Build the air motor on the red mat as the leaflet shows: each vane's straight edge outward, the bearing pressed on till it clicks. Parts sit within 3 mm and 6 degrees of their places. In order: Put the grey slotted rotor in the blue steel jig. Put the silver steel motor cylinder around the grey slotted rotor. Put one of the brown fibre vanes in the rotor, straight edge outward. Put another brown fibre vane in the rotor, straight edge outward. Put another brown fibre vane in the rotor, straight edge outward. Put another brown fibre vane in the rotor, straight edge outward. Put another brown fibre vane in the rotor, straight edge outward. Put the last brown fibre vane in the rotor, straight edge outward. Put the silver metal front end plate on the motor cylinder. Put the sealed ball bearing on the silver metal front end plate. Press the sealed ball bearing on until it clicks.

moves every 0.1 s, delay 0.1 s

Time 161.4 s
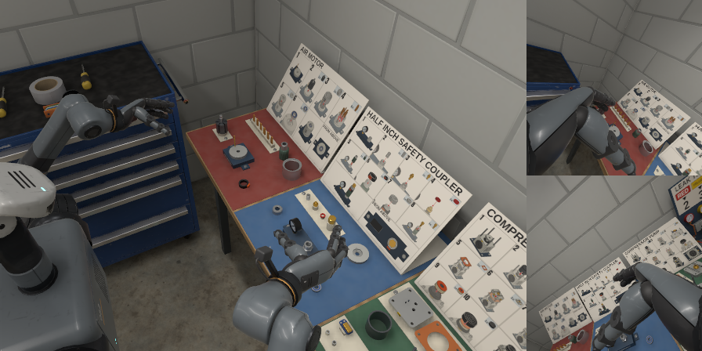C546 R522672371495533594600505503096t517487622i529606624m506607625r482607621e482713259 L430686482588547506509496401096t517513622i529394624m506393625r482393621e326722438

hold
R500498500 L500497500
R500492500e500492500 L500491500e500492500
R500484500e499483500 L500484500e500483499
R500477500e500477500 L500478500e500478500
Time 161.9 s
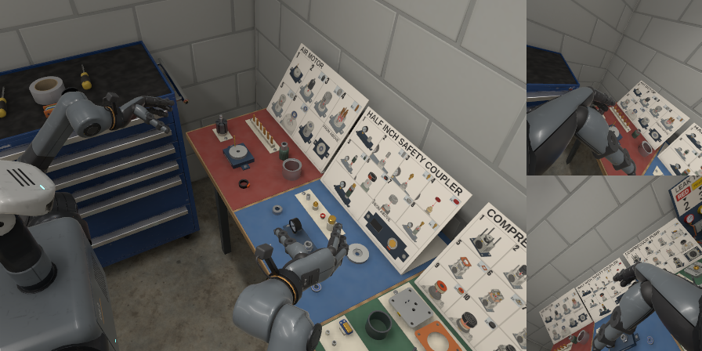C546 R522669371495533594600505503096t517487622i529606624m506607625r482607621e482709259 L430682482588547506509496401096t517513622i529394624m506393625r482393621e326718439

R499473499e502475501 L499473500e501476504
R500475500e502477501 L500475500e501477503
R500478500e501479500 L500479500e500479500
R500479500e500480500 L500480500e500479500
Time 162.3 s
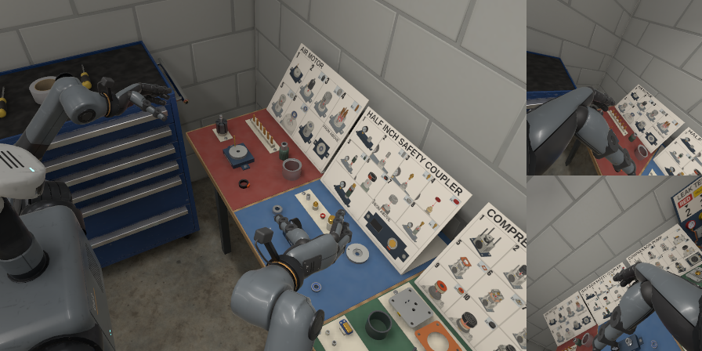C546 R522658371495533594600505503096t517487622i529606624m506607625r482607621e483699259 L430671482588547506509496401096t517513622i529394624m506393625r482393621e326708440

R500480500e500480500 L500480500e500480500
R500481500e500480500 L500480499e500480499
R500481500e499481499 L500481499e500481498
R499485500e497483498 L500486500e498483495
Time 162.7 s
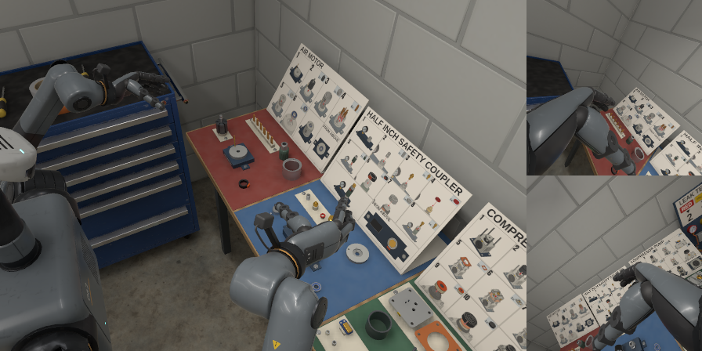C546 R522649371495533594600505503096t517487622i529606624m506607625r482607621e483691259 L430662482588547506509496401096t517513622i529394624m506393625r482393621e326699439

R499493500e497491499 L500493500e499490496
hold
R501500500
hold
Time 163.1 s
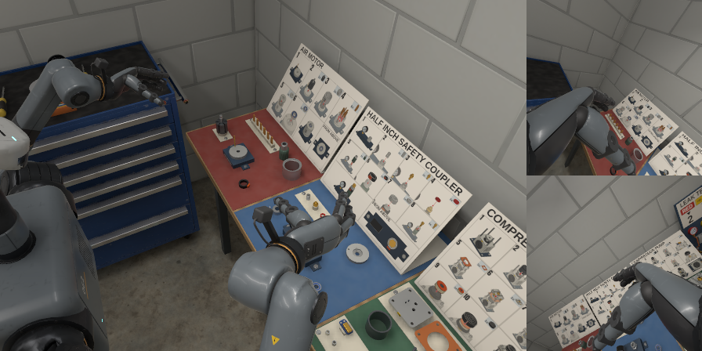C546 R522648371495533594600505503096t517487622i529606624m506607625r482607621e482688259 L430661482588547506509496401096t517513622i529394624m506393625r482393621e326697438

hold
hold
B500500503
B500500510
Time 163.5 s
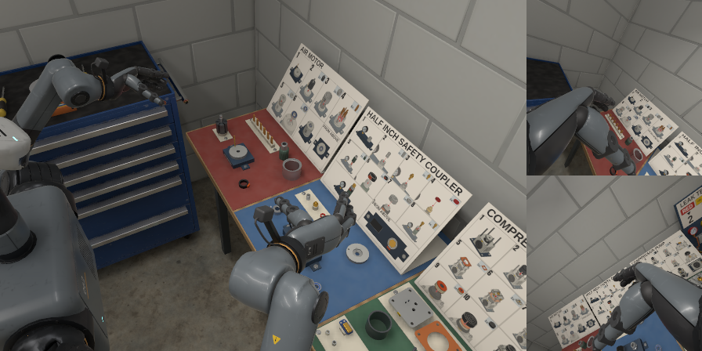C546 R522648371495533594600505503096t517487622i529606624m506607625r482607621e482688259 L430661482588547506509496401096t517513622i529394624m506393625r482393621e326697438

B500500520
L499500501 B500500530
B500500538
R499499501 B500500545
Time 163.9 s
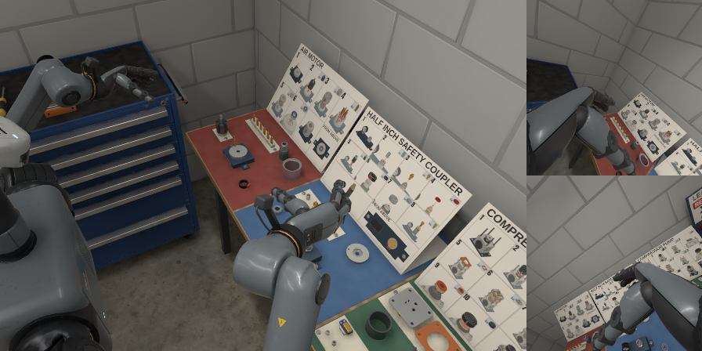C546 R520648382488533594599505511096t517487622i529606624m506607625r482607621e488688267 L418661485587547513517496402096t517513622i529394624m506393625r482393621e318697433

R499499501 B500500551
L499500500 B500500558
B500500564
R499500501 B500500569
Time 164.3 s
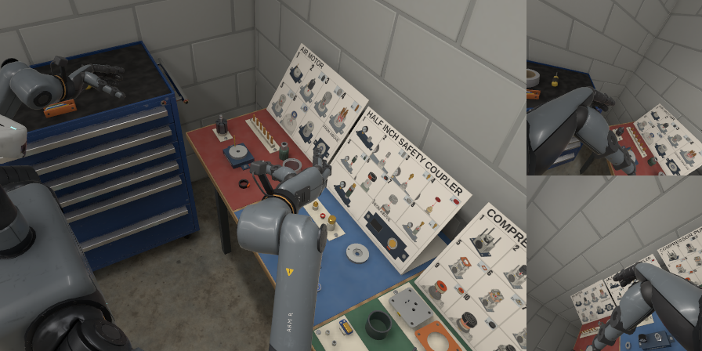C546 R511647405472533590596505528096t517487622i529606624m506607625r482607621e499688286 L393661489584547528534496406096t517513622i529394623m506393625r482393621e303697420

B500500573
L499499500 B500500578
B500500581
B500500583
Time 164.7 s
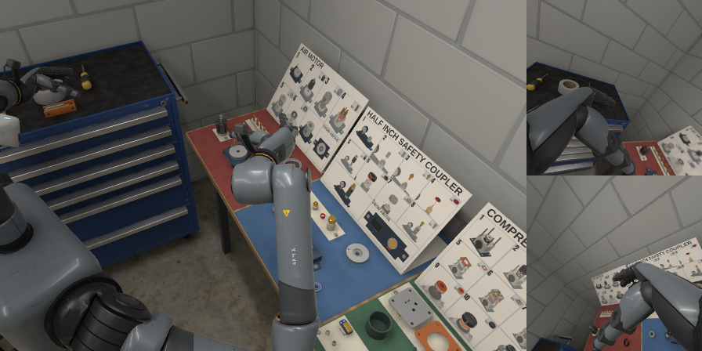C546 R493647432452533581587505549096t517487622i529606623m506607625r482607621e509688314 L359661487575547546554496416096t517513622i529394624m506393625r482393621e288697399

B500500583
B500500584
B500500583
B500500581
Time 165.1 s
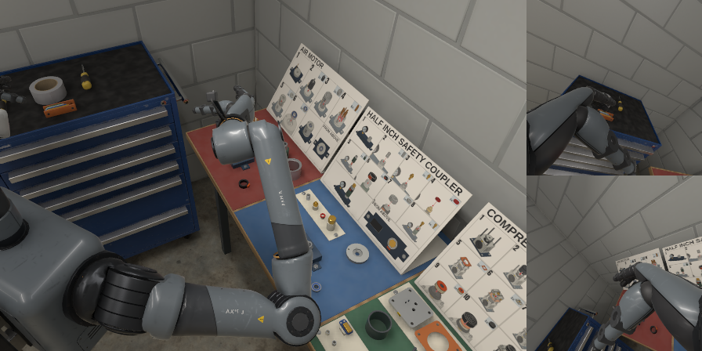C546 R467647456433533567572505569096t517487622i529606624m506607625r482607621e512688345 L324661476561547563573496432096t517513622i529394623m506393625r482393621e276697373

B500500577
B500500574
B500500570
B500500564
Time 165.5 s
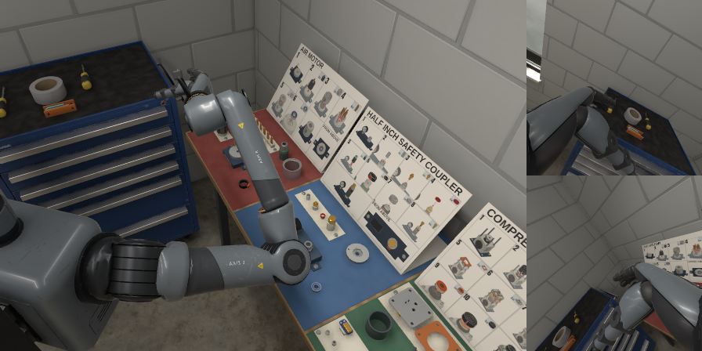C546 R439647471420533550555505583096t517487622i529606624m506607625r482607621e508688373 L295661459546547575587496450096t517513622i529394624m506393625r482393621e272697348

B500500557
B500500551
L501500500 B500500544
R501500500 B500500536
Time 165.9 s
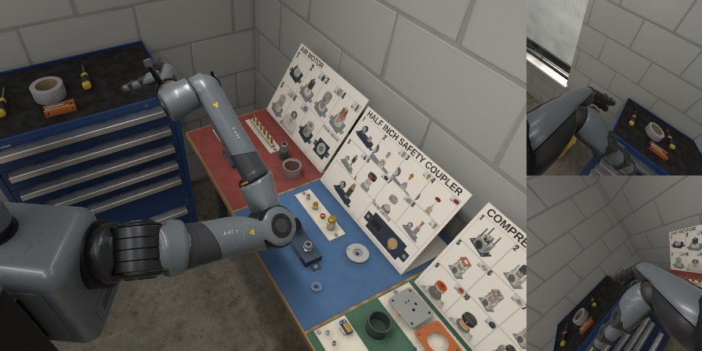C546 R418647478413533537541505591096t517487622i529606624m506607625r482607621e502688392 L278661443533547582593496465096t517513622i529394623m506393625r482393621e272697330

L501500501 B500500527
R502500500 B500500519
B500500510
B502500503
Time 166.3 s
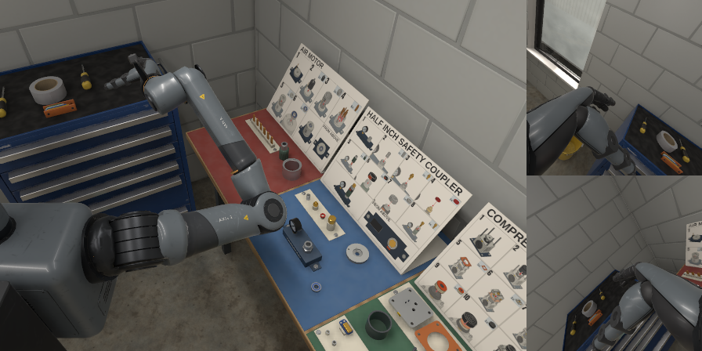C546 R410647480411533532535505593096t517487622i529606624m506607625r482607621e498688399 L272661436528547584595496471096t517513622i529394623m506393625r482393621e273697323

B509500499
L501500501 B520500499
B531500500
B541500500
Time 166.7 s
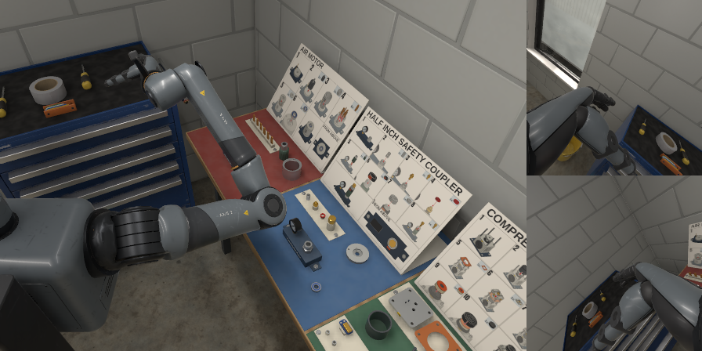C546 R410647486411533532535505593096t517487622i529606624m506607625r482607621e498688407 L272660443528547584595496471096t517513622i529394623m506393625r482393621e273697331

R500502505 B550500500
B557500500
B562500500
B565500500
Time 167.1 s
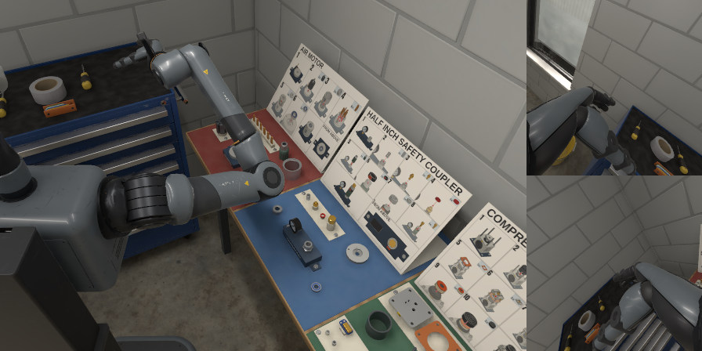C546 R410647511411533532535505593096t517487622i529606624m506607625r482607621e498688431 L272661468528547584595496471096t517513622i529394623m506393625r482393621e273697355

B566500500
L500500501 B566500500
B563500500
B559500500
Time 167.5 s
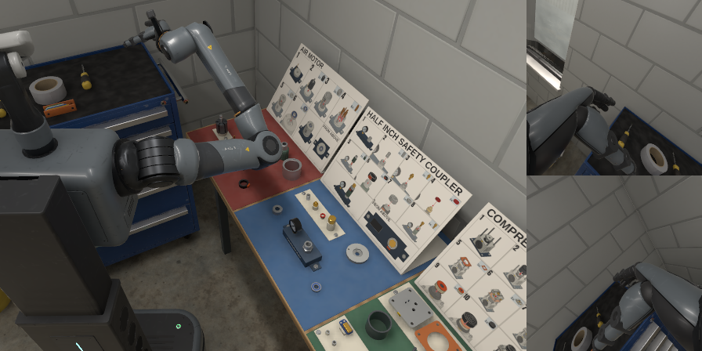C546 R409648540411533532535505593096t517487622i529606624m506607625r482607621e497688459 L271661497528547584595496471096t517513622i529394623m506393625r482393621e272697384

B552500500
B544500500
B535500500
B525500500
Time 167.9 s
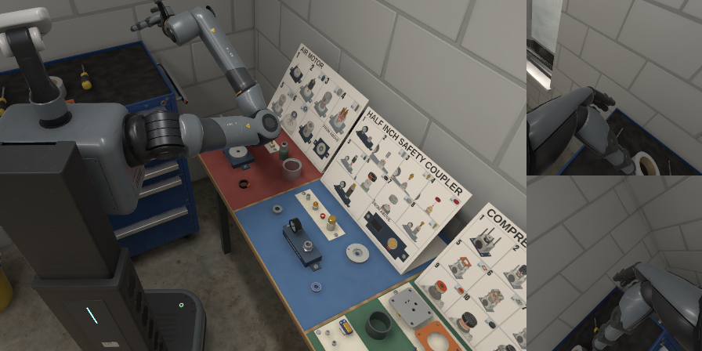C546 R409648560411533532535505593096t517487622i529606624m506607625r482607621e497688479 L271661517528547583595495471096t517513622i529394623m506393625r482393621e272697403

B513500500
B503500498
B499500492
B499500482
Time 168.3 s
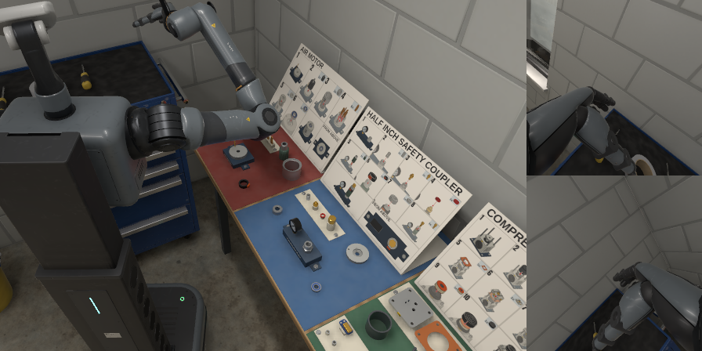C546 R410647562411533532536505593096t517487622i529606623m506607625r482607621e497688482 L271661520529547583595496470096t517513622i529394623m506393625r482393621e272697407

B500500471
R502502503 L502501504 B500500461
B500500453
R502499499 B500500446
